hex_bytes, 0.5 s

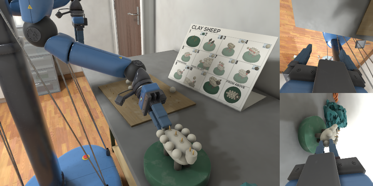R 55 353 467, 36 41 -84, 16 -91 -38, 20. L -326 253 1091, -7 100 -2, 39 0 -92, 94. Base. Camera 454, -2 47 88, 100 4 0

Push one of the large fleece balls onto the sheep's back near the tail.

7FD7FE7FB8008008009F5800800800800800800000800800800
